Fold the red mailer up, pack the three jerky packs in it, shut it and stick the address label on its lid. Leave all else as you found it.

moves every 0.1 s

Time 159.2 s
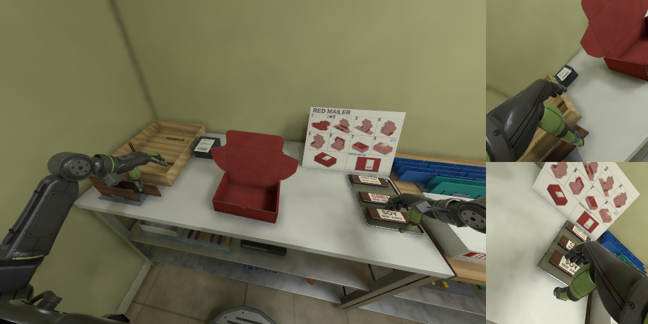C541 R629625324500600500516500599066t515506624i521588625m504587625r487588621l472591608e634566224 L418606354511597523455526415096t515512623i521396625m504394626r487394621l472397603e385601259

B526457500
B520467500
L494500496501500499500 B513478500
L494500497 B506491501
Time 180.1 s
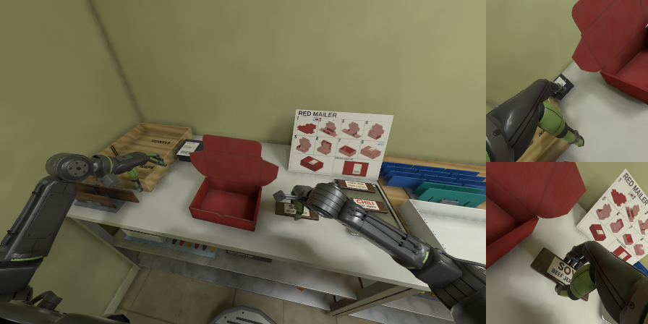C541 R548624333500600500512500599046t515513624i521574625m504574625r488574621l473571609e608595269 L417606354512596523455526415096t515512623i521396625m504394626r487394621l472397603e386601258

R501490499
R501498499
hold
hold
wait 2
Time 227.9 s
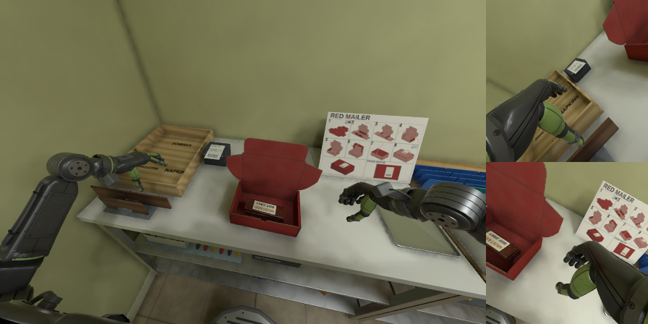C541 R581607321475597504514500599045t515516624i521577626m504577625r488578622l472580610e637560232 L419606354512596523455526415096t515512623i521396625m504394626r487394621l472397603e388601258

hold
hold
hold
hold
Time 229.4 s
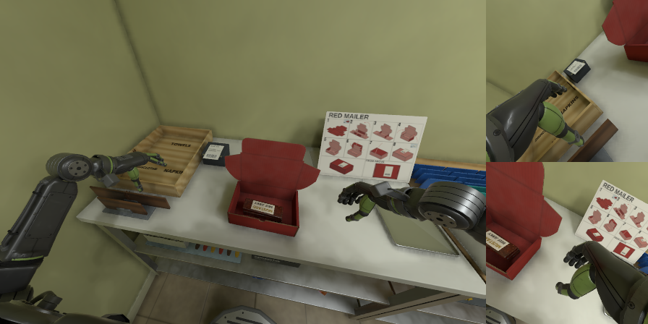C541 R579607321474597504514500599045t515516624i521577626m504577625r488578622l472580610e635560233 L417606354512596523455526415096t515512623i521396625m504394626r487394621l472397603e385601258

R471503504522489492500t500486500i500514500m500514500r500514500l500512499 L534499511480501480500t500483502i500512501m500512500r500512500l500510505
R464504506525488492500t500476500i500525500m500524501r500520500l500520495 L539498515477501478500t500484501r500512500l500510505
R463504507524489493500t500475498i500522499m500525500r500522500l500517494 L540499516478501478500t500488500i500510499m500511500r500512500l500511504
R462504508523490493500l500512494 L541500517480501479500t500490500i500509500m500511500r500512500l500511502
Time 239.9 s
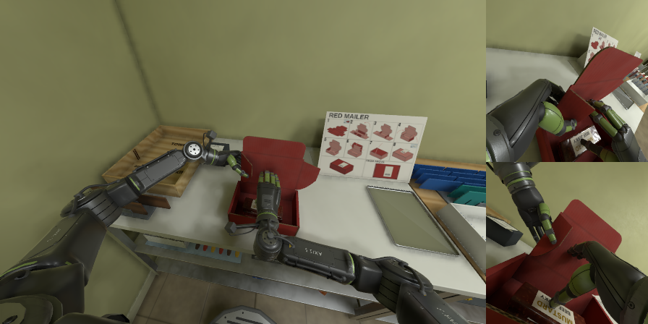C541 R518619349508564576508423564096t516488623i521606624m504607625r487607621l472605602e587610273 L506609364576548457457487410030t513480624i521433625m504436625r487438622l473434610e410588305

L508499503t503481496i500510498m500502499
Rt498484492m500499500 L507499503t502485497i500507498m500503499
Rt498484493m500498500 L506494502502498500500t501489497i500508498m500505499r500503500l500503500
L505489500503496500500t501496499i500506499r500504500l500504500e494492500
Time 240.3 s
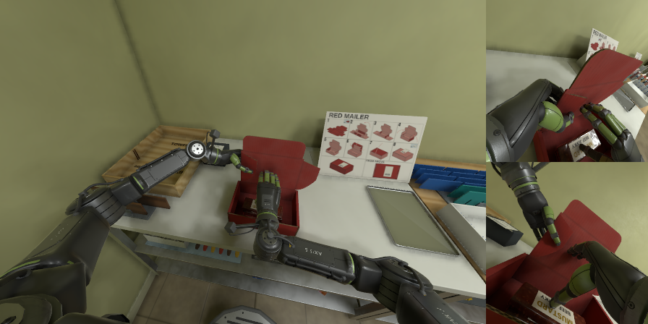C541 R518619349508564576508424564096t516488623i521606624m504607625r487607621l472605602e586610273 L508608365577549459459488410009t514465622i521443623m504439624r487440622l473438610e411588306

Rt498485493 L503490499502496500500t500503501i500502500m500502500r500504500
L502495500r500503500l500503500
Li500500501
Rt498485493 L501499500t501497500
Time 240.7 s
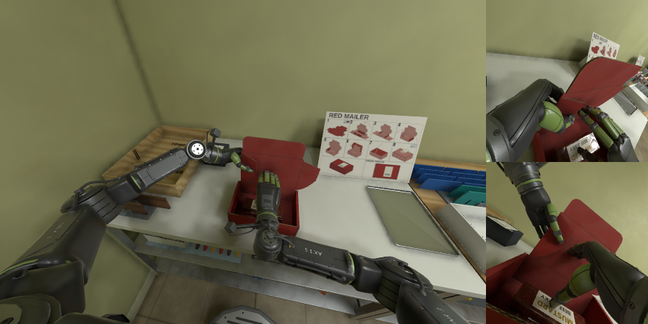C541 R518619349508564576508424564096t516488623i521606624m504607625r487607621l472605602e587610273 L509606366578549461461489408012t514469623i521443624m504440624r487444622l473442610e410586307

L501499500t502494499i500501500m500501500
Lt502492498i500503499
Rt498486493 Lt502492498m500502500
Rt498486494 Lt502492497i500504498
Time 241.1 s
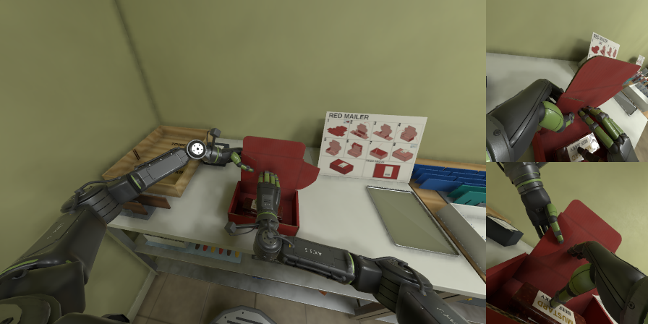C541 R518619349508565576508424564096t515488623i521606624m504607625r487607621l472605602e586610273 L509606366578549461461489408008t515466622i521443624m504442624r487444622l473442609e410586307

Rt498487494 Lt501492498i499505498
Rt498488494 Lt501490497i499508497m500503499r500502500l500502500
Rt499488494 L501500500t501492498i500506498
L499504500499502500500t501497499i500502499m500501500r500501500l500501500
Rt498488495 L498508500498504500500t500501500i500499500m500497501r500498500l500498500
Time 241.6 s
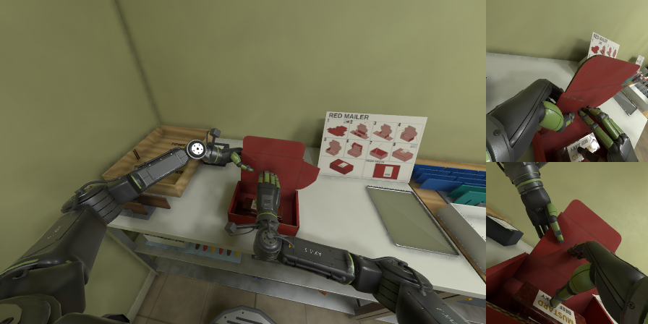C541 R518619349508564576508424564096t516489623i521606624m504607625r487607621l472605602e586610273 L509606366578549460460489409007t515465623i521444624m504444624r487445622l473444610e410586307

Rt498488495 L497508499498503501500t499503500i500497500m500495501r500495500l500495500
L497503497t499505500i500495500m500493500r500493500l500493500
Rt498488495 L497500497t499518501i500480501m500482501r500484500l500479500
Rt498489495 L496499497t500525501i500474501r500480500l499482501
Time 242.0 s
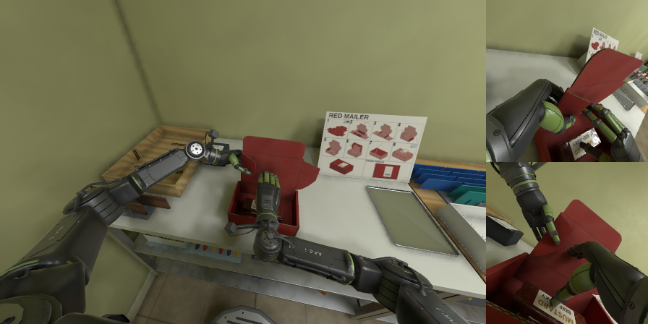C541 R518619349508565576508424564096t515490623i521606624m504607625r487607621l472605602e586610273 L507608365576549458458487410025t515474623i521435625m504434625r487436622l473433610e410587306

L495499497t500525500i500480501m500484501l500487500
L494499497t501518499i500493500r500489500l500491499
L493499498i500501500
Rt499489496 L493499499t500502500
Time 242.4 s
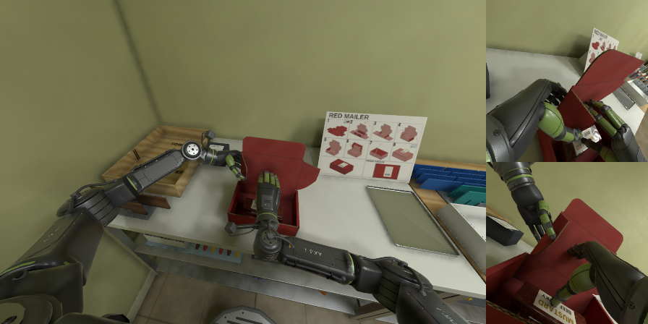C541 R518619349508565576508424564096t515490623i521606624m504607625r487607621l472605602e586610273 L504608364576549457458487410068t515500623i521417625m504418625r487419622l472417609e408587305

L491499500t500493501
L490499502t500490501
L488500504
L485500506
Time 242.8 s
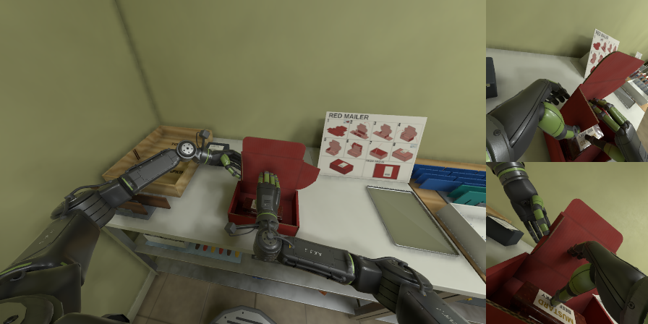C541 R518619349508565576508424564096t515490624i521606624m504607625r487607621l472605602e586610273 L499608365576549457458487410060t515493624i521418625m504418625r487418622l472415609e406587304

R504506500 L471500507t500498500
R504502500t500489495 L456500506501501500500t500503500i500494500m500494500r500494500l500495500
R503496500 L461500496507507502500t500515500i500482500m500482500r500482500l500485495
R502491499t498491496 L477499483515514505500t500521499i500478499m500477500r500477500l500483493e486494492
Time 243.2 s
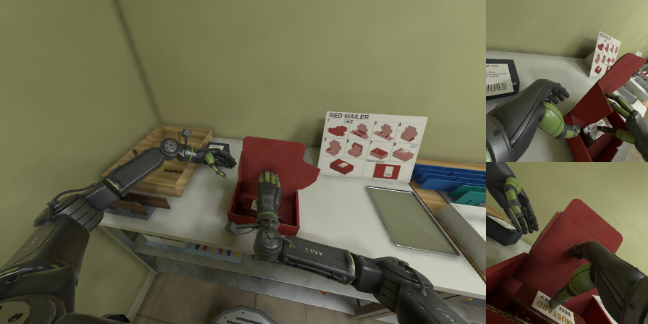C541 R519619349508565576508424564096t516484621i521606624m504606625r487607622l472605602e587610273 L484609366574551457455491411071t515496625i521410626m504411626r487410622l472408608e401586299

R502484496m499501500e503494505 L487499476520517506500l500488494
R502480492t500504502e504492506 L489498475521517506500
R509484487497496500500t500507503 L488499475520517506500
R519492483492493500500 L487500475520517506500
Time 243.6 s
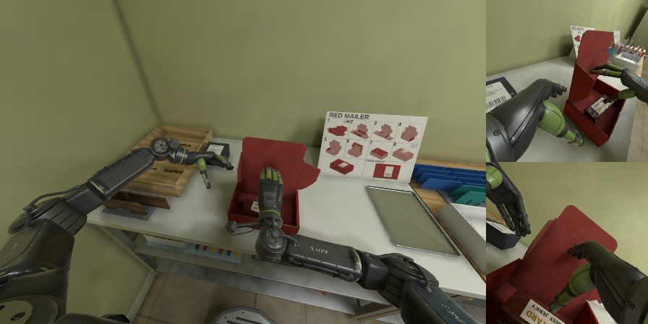C541 R519613347508565576507424564096t515482621i521606624m504606625r487607622l472605602e590607274 L478609357559569458436508423096t515512623i521395624m504394626r487394622l473398604e394584294

R529495481489491501500t500504502 L487500475520517506500
R534496479487490501500 L489500475520517506500
R540495477484490500500e551466476 L496501471523513505500
R545495476481491499500e552456473 L504501467527508503500
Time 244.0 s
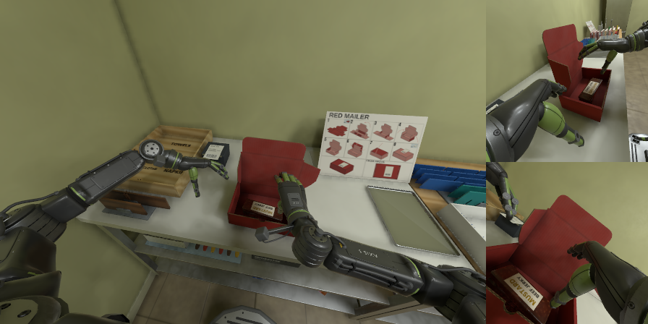C541 R534611337497580561496439579096t515488623i521606624m503606625r487607622l472605602e610597264 L472611345542587473417524449096t515512623i521395624m504394626r487393622l473398603e388582287

R549494477480493499500e548451468 L509501466527505501500
R550494480480494499500e540450465 L512501468524504500500
R549495488482497499500e531456466 L514501472521503500500
R549495496485499499500 L517501477519503499500
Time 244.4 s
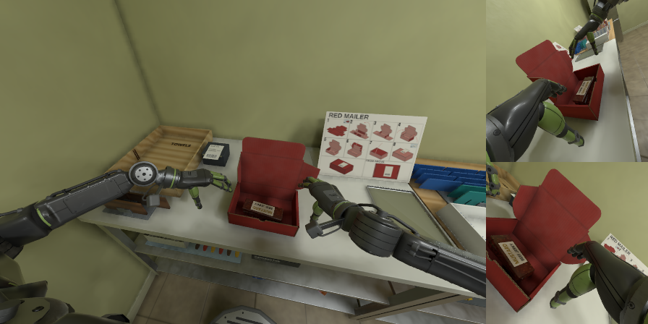C541 R555610329495593535487464593096t515488623i521606624m503606625r487607622l472605602e628576250 L477612334539592505414538466096t515512623i521395624m504394626r487393622l473398603e379577277

R547496500488500499500 L527500485512499497500
R545496501490500499500t500504501i500497501m501497500r500497500l500498501 L538499491506494495500
R533497504490500507500t500513501i500484501m501487500r500488500l500491505 L543497493503491493500e521535512
R519496508490501518500t500513501r500488500 L543497494503490493500e529551506
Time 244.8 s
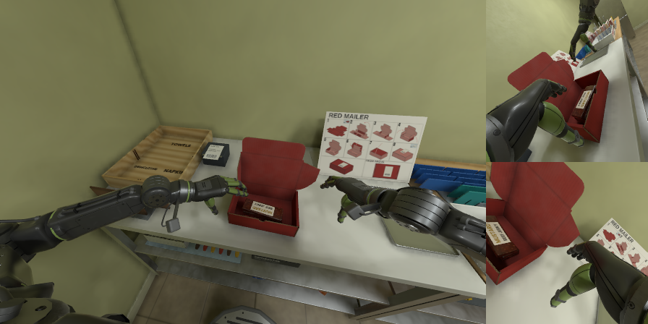C541 R573609329492598519487480597093t515492624i521600626m504602625r487602622l472601604e633567240 L492612330544588519419548466096t515512623i521395624m504394626r487393622l473398603e384585279

R511496510490502525500t500511501i500489500m500488500r500488500 L539497497503488493500e536558499
R510496513490502527500i500489500m500488500r500488500l501490503 L532498503505484492500
R509497516490502528500i500488500m500488500r500488500l501489503 L526500509506482492500
R507498518491502527500t500502498i500490500m500488500r500488500l500491502 L524500513506481493500
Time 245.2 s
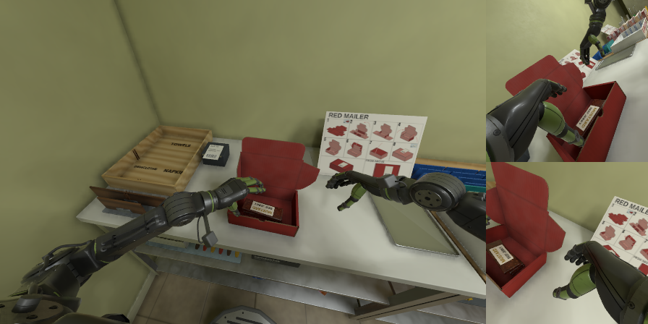C541 R576607334460592507494490599066t515504626i521584626m504587625r488587622l473590608e633566239 L506612330548582532431557455096t515512623i521395624m504394626r487393622l473398603e401610276

R506498519492502525500t500507499m500495500r500495500l500494500 L523500515506480493500
R506499520492502523500t500509499m500496500r500496500l500496500 L522501515507480494500
R505499520492502521500t500506500m499500500l500496500 L523503515506481495500
R504499521493502519500i500497500m500497500 L524505515505483496500e559522478
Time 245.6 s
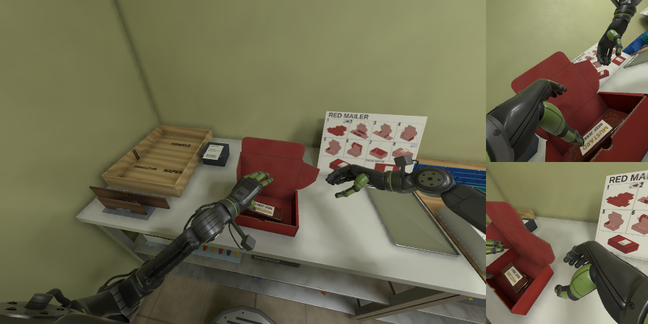C541 R579607344427568496499504600051t515512624i521577625m504578625r488579622l473582609e630572247 L517612339543573554455569443096t515512623i521395624m504394626r487393622l473398603e427629264

R503499523494501517500t500502500i500501500m500499500 L524508515505484498500e550512487
R503500524494501515500t500505500i500498500m500499500 L523510514504486499500e542507492
R499501528496501512500t500502500i500501500 L518511512503489499500e532503494
R490505538498501506500t500502500i500501500 L509511507e513501498
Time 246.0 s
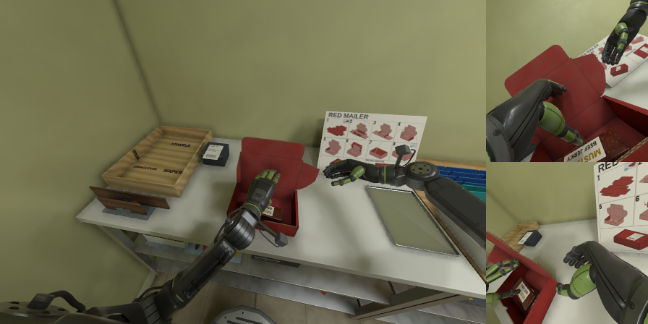C541 R579607355413549492498512599046t515515624i521576625m504577625r488578622l473580609e623578258 L527616346533568565470573439096t515512623i521395624m504394626r487393622l473398603e445633260

R485506538t500501500 L502512503e499500501
R489504522 L498513502e494500503
L499511501e495500503
L500507500
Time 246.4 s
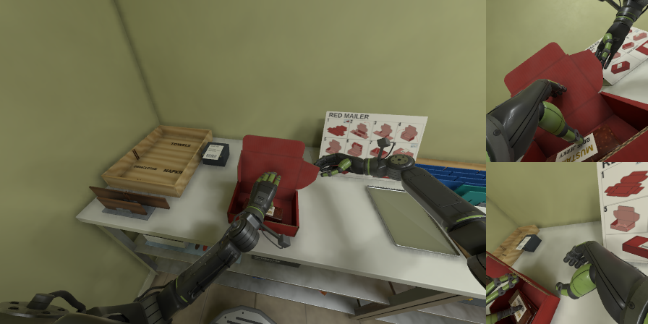C541 R576608365413548492498513599046t515516624i521577625m504577625r488578622l473580609e616580269 L528620346533568566471574439096t515510624i521395624m504394626r487393622l473398603e445632260

Lr500500499
R500499500500500500500 Lt501505499
Lt502506499
R498499500 Lt502506498r501499500
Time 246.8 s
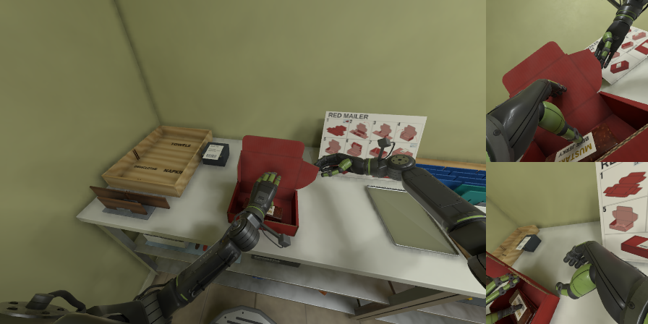C541 R576608365413548492498513599046t515516624i521577625m504577625r488578622l473580609e616580270 L528620347532568566470573439096t514509624i521395624m504394626r487394621l473398603e444632262

Lt502507498
L499505501501500500500t502508498
R499499501 Lr500499500
Lt502508497
